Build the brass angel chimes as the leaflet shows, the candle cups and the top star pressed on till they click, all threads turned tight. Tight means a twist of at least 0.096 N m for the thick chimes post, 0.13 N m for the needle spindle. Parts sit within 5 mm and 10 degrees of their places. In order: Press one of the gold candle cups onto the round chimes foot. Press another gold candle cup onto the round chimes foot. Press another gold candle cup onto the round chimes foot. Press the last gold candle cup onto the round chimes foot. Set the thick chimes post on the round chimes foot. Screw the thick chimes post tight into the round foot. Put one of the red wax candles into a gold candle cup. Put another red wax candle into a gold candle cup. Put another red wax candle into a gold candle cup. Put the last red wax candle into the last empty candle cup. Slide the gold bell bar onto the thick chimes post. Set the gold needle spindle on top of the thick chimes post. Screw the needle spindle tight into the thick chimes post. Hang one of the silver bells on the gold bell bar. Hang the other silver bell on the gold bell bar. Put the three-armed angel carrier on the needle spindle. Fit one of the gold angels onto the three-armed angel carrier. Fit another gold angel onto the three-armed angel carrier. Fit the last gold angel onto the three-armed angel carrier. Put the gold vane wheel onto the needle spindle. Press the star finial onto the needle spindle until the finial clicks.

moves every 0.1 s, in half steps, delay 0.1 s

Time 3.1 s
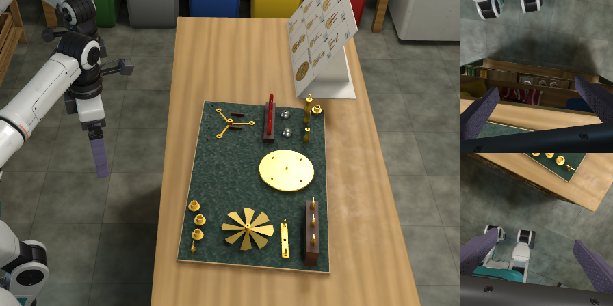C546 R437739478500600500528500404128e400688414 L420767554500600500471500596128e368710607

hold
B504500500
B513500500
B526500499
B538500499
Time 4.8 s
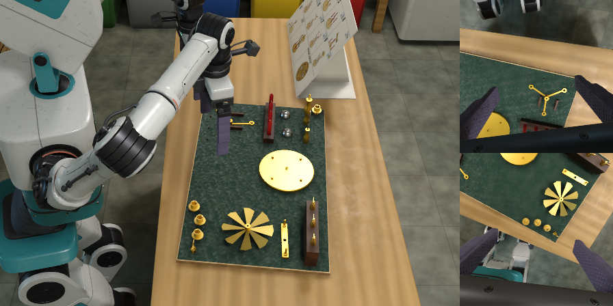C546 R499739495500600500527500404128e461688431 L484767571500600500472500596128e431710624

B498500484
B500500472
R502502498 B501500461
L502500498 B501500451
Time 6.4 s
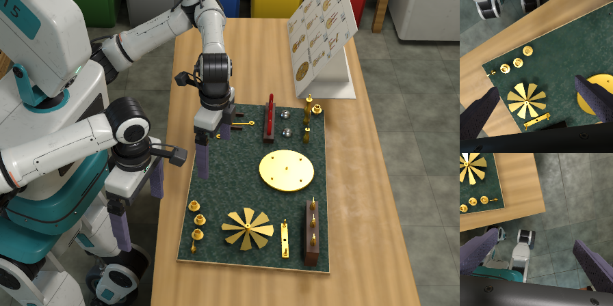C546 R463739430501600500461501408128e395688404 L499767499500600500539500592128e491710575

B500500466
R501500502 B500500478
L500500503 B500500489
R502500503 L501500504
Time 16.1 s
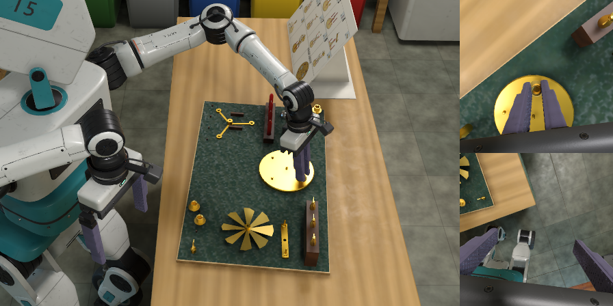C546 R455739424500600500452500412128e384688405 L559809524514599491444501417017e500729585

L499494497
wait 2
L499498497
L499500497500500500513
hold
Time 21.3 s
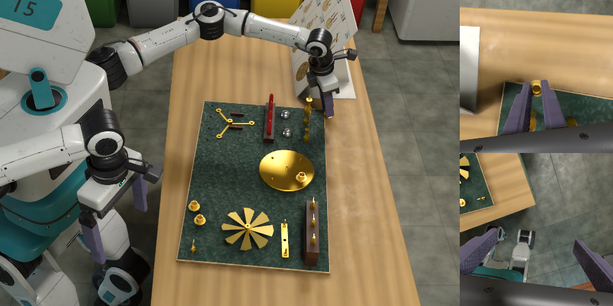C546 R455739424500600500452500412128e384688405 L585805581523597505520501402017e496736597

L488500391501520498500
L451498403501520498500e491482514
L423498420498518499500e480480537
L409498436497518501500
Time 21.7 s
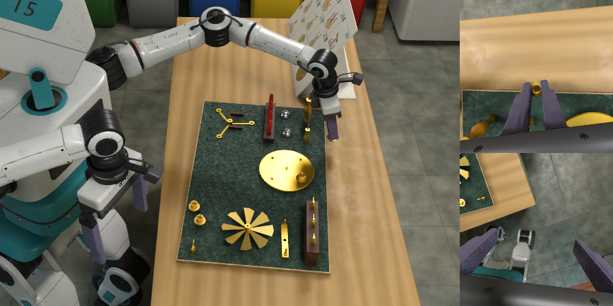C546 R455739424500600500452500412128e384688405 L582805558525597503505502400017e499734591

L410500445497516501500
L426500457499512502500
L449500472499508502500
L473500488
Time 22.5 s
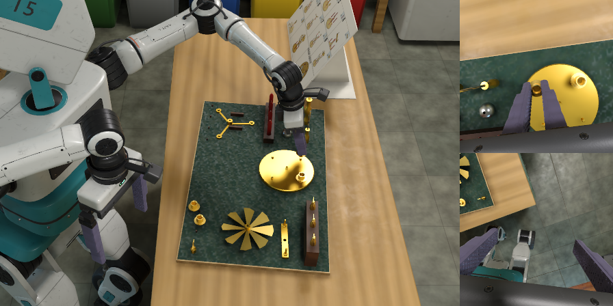C546 R455739424500600500452500412128e384688405 L560805544525597498491501400017e493732600

L502522501499500502500
L502524501
L500520500
L500520500
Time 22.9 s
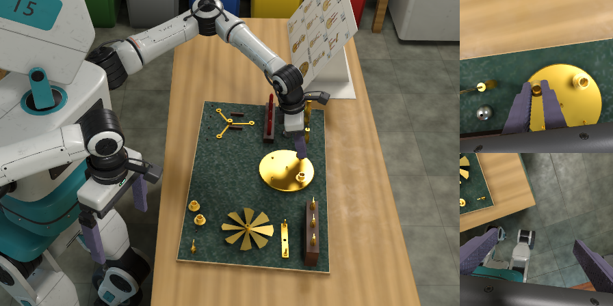C546 R455739424500600500452500412128e384688405 L561808544524597498491500400017e494733600

L498524499
L499534502
L499542502
L499542502
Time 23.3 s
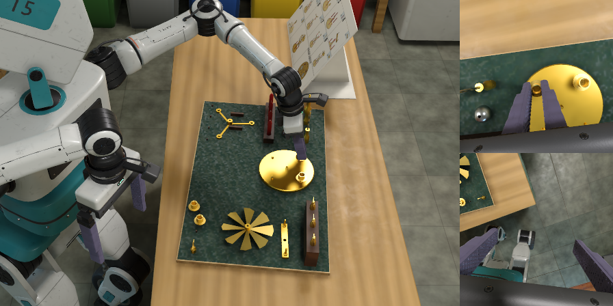C546 R454739424501600500452501412128e384688405 L561810544526597498492500400017e494734600

hold
hold
L500516500501500503500
L500500500500500500500
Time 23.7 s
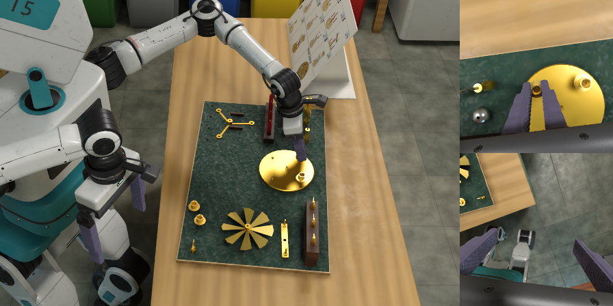C546 R454739424501600500452501412128e384688405 L561811544526597498492500400017e494734600

L500496500
Le501492496
hold
hold
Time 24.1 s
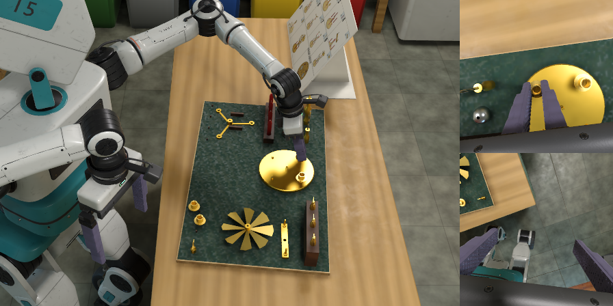C546 R455739424500600500452500412128e384688405 L561811544526597498492500400017e494734600

L501498498
L500500500500500500512
hold
hold
L500502500
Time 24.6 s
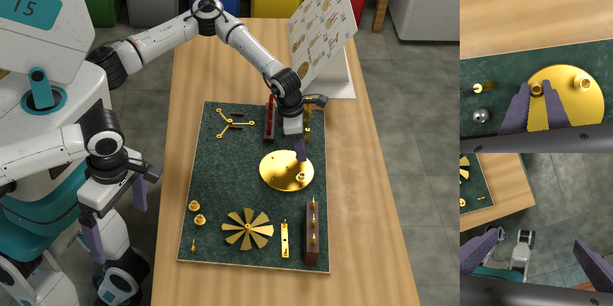C546 R455739424501600500452500412128e384688405 L561810544526597498492500400029e494733600

L500498500500500500505
L496474499
L486452491500502500500
L454460463501508503500
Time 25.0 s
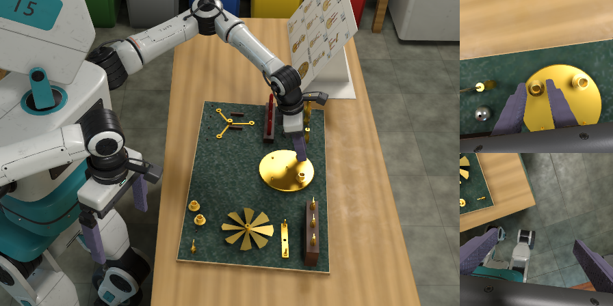C546 R455739424500600500452500412128e384688405 L560807543526597498492500400034e494733601

L421480436502514505500
L407496424502516505500e506484485
L403502423502516505500e508480478
L401504422502518507500e513482471
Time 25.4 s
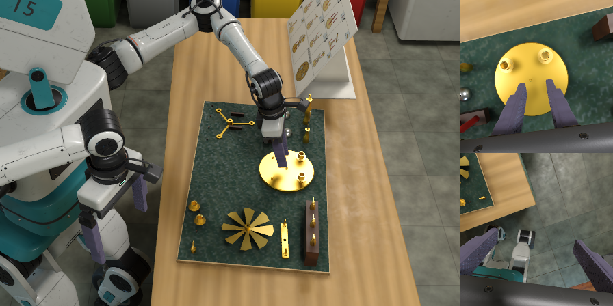C546 R455739424500600500452500412128e384688405 L544803530523597497482501402034e494730599

L401504422502518507500e516482463
L401502422500518504500e518480453
L402502420500516504500e519478443
L402502420500516506500
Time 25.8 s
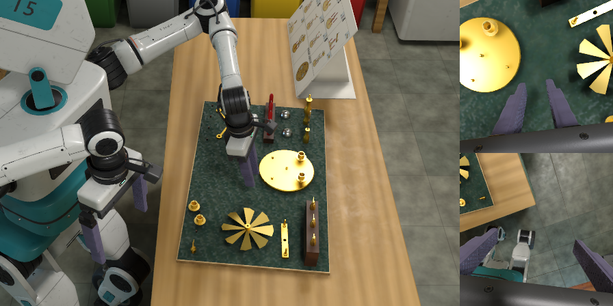C546 R455739424500600500452500412128e384688405 L522803514520598496469502405034e497725591

L401504422500518506500
L402502425500518506500
L409502429500516506500e511480421
L427502443500512504500
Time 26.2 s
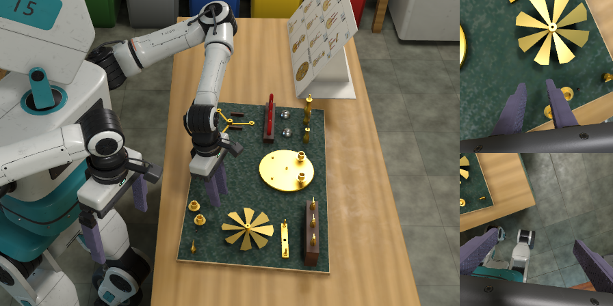C546 R455739424500600500452500412128e384688405 L503804499516599494458501409034e501721576

L450502458499510504500
L472502479
hold
L500500500
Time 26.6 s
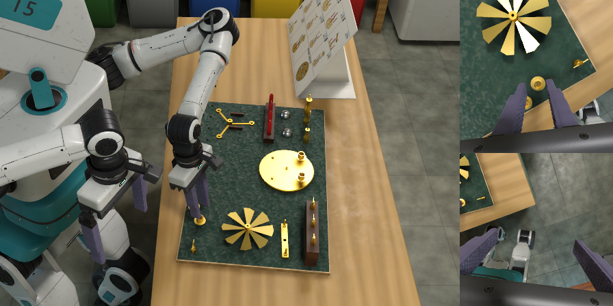C546 R455739424500600500452500412128e384688405 L490804490513599493452500412034e501719564

hold
hold
hold
L501520498
L499538497
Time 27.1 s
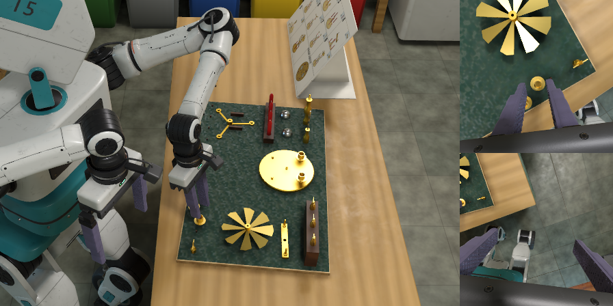C546 R455739424501600500452500412128e384688405 L491804490513599493452500412034e501719565

L498542499
L498534499
L498518499
hold
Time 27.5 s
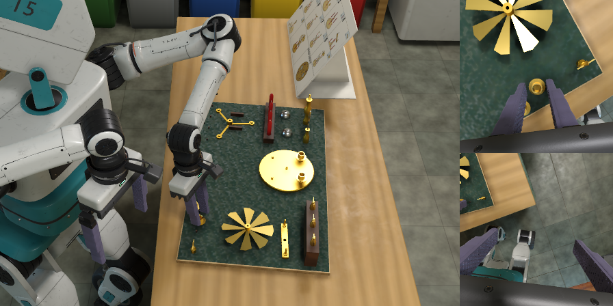C546 R455739424501600500452500412128e384688405 L490812489513599493452500412034e503723563

L500500500
L500500500500500500466
hold
hold
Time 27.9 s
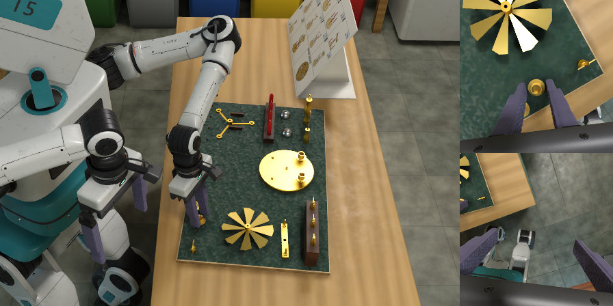C546 R455739424501600500452500412128e384688405 L490813489513599493452500412032e503723562

hold
hold
hold
L507476505
L518454513500498500500
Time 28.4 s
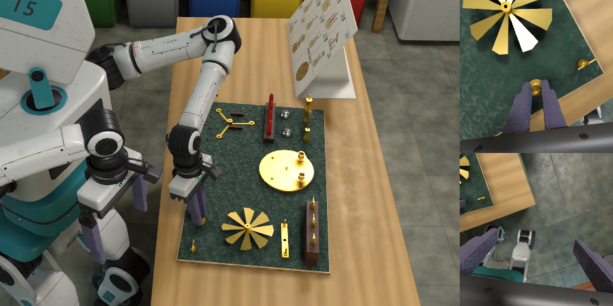C546 R455739424500600500452500412128e384688405 L490812490513599493452500412017e503723562

L548460537500494500500
L579482562500492500500e488504577
L597496573500492500500
L598498573501490498500
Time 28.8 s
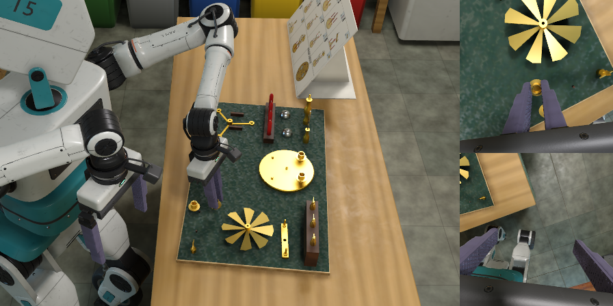C546 R455739424501600500452500412128e384688405 L503805499513599493456499410017e501722574

L598500575503490499500
L598500575503490499500
L596500575501490498500e483512545
L592498569501492498500
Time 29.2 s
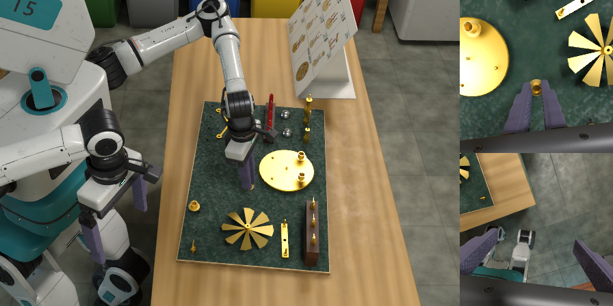C546 R455739424501600500452500412128e384688405 L525805515513599495462500407017e498727589

L573498555500494500500
L552500539500494500500
L527500519
hold
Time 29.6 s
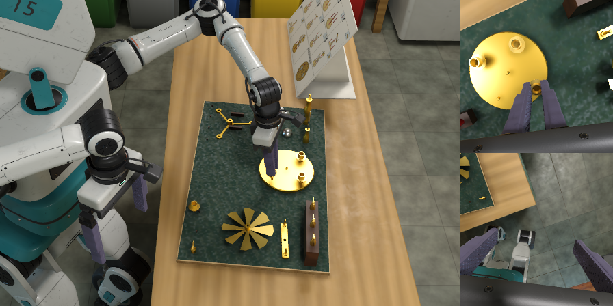C546 R455739424501600500452500412128e384688405 L539805526513599495467499406017e496729595

L500498500501500498500
hold
L498502499
L499510497
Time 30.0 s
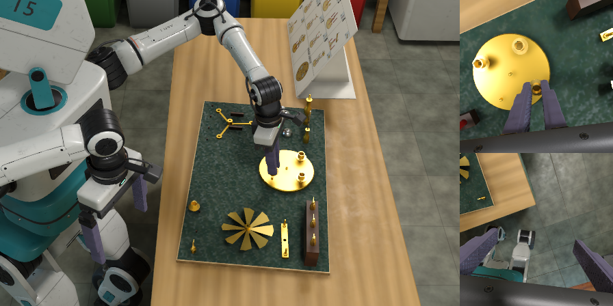C546 R455739424501600500452500412128e384688405 L539805526514599495467500406017e496729595

L499520497
L500522500
L500520500
L500520500
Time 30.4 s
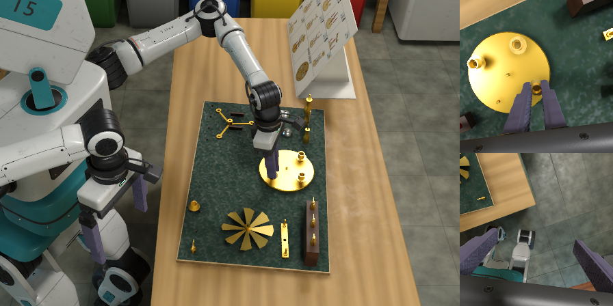C546 R455739424500600500452500412128e384688405 L539809525514599495467500406017e496731595

L500524500
L500534500
L498540499
L497540501
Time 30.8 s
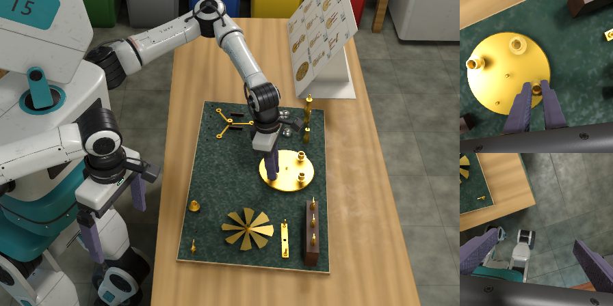C546 R454739424501600500452501412128e384687405 L539810525515599495467500406017e496731595

hold
hold
hold
L500514500501500503500
L500498500500500500500
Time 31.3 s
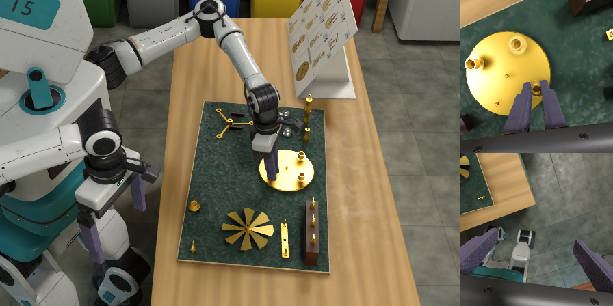C546 R454739424501600500452501412128e384688405 L539811526515599495467500406017e497732595

L500494500
hold
hold
hold
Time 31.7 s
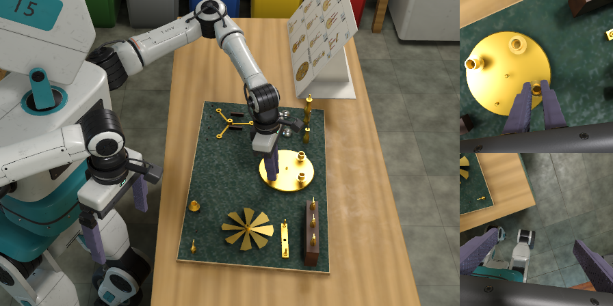C546 R455739424500600500452500412128e384688405 L539811526515599495467500406017e496732596

L501496498
L501498498500500500513
L500500500
hold
hold
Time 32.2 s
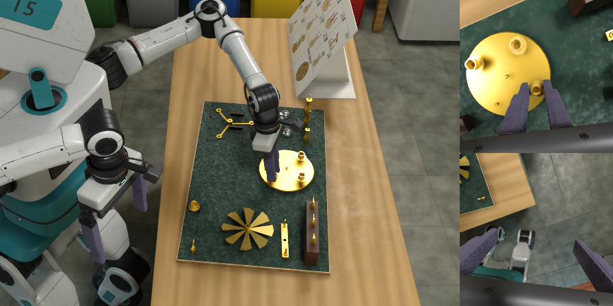C546 R455739424501600500452500412128e384688405 L540811525515599495467500406030e496732595

L498498499
L496476499
L487454495500500500505
L451460477500498500500e495474496
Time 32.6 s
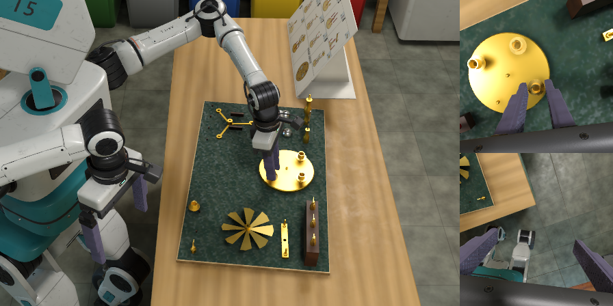C546 R455739424500600500452500412128e384688405 L539807525516599495467500406035e496731595

L415480459502496501500
L397496451502494501500
L393502449499494502500
L391504448499494502500
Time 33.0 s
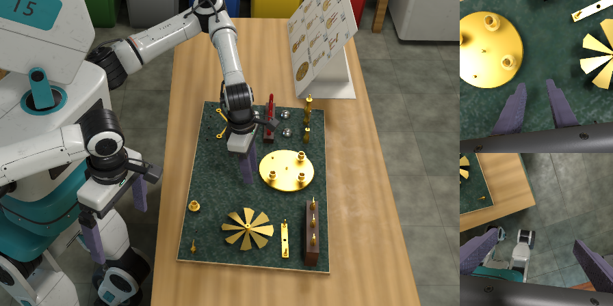C546 R455739424500600500452500412128e384688405 L520803517516599496470501405035e496726593

L392502447501494503500e516474446
L394504447501494503500e516470435
L399504451499494502500e513472432
L418504463e509480441
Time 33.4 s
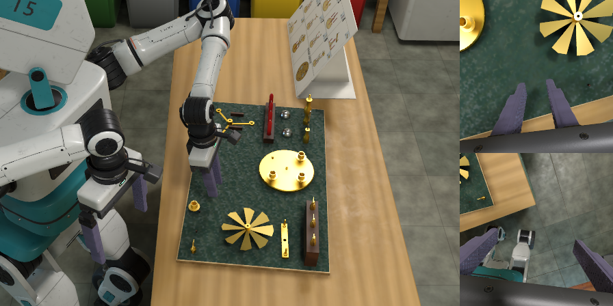C546 R455739424500600500452500412128e384688405 L497804506516599497474501403035e499721582

L443502474499498502500e504486455
L471502487
L491500495
L501500498499500502500
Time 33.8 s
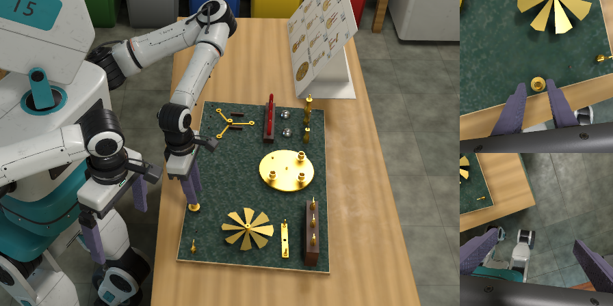C546 R455739424500600500452500412128e384688405 L487804501515599497476501403035e500717572

hold
L500504500
L498520499
L498536499
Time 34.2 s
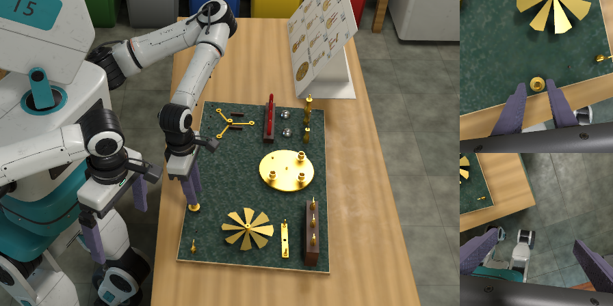C546 R455739424501600500452500412128e384688405 L487805501515599497476501403035e500718572

L499540497
L500534500
L500520500
hold
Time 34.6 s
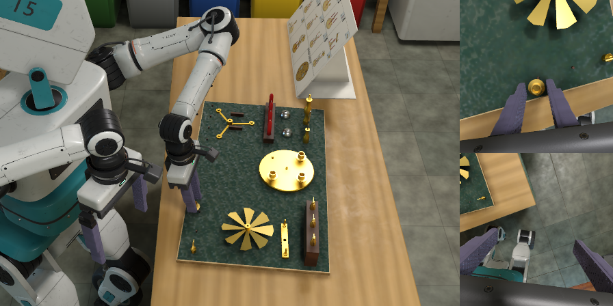C546 R455739424501600500452500412128e384688405 L486813501515599497476501403035e502721569

hold
L500498500499500502466
hold
hold
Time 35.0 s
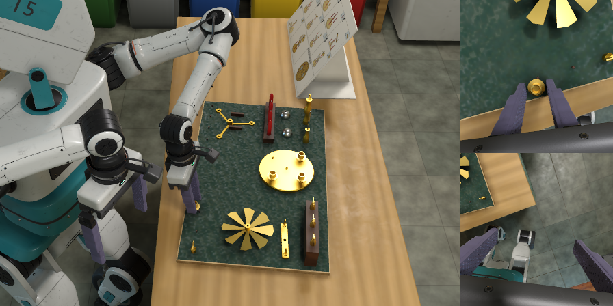C546 R455739424501600500452500412128e384688405 L486813501514599497476500403035e502722569

hold
hold
hold
hold
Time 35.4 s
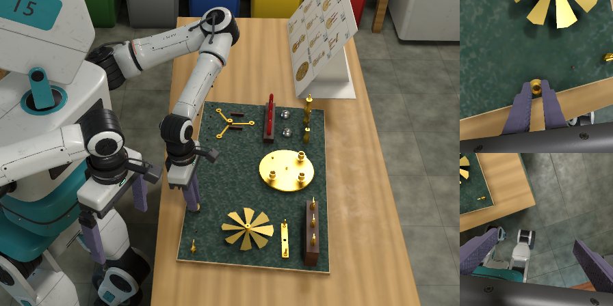C546 R455739424500600500452500412128e384688405 L486813501514599497476500403017e502722570

hold
L505476504500498500500
L517454513
L545458538500496500500
L574474564500494500500e477508585
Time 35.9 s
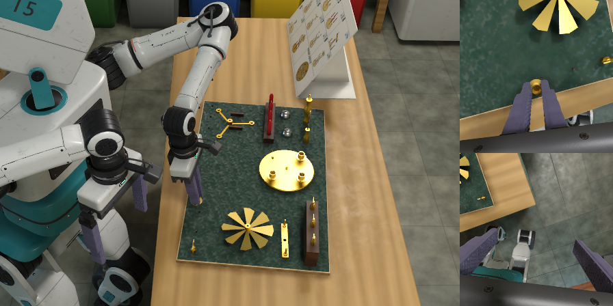C546 R455739424501600500452500412128e384688405 L489806503514599497477500403017e501720573

L591486577500492500500e472520596
L593490578500492500500e470524585
L592490579503492499500
L594490580503492499500
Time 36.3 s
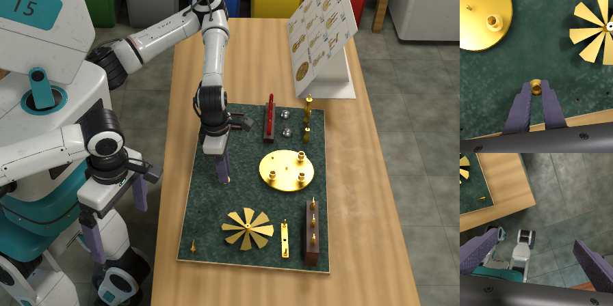C546 R455739424501600500452500412128e384688405 L509803519513599497483499402017e495724593

L595490578503492499500
L595492578501492498500
L591492577501492498500
L584496572501492498500e486508520
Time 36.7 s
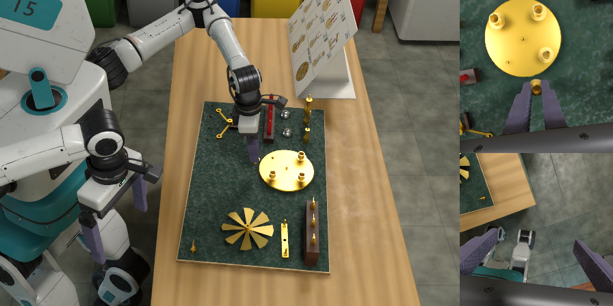C546 R455739424501600500452501412128e384688405 L529801536513599498489499401017e490730605

L560514550
L535528526503498499500
L515522510503498499500
L504508501
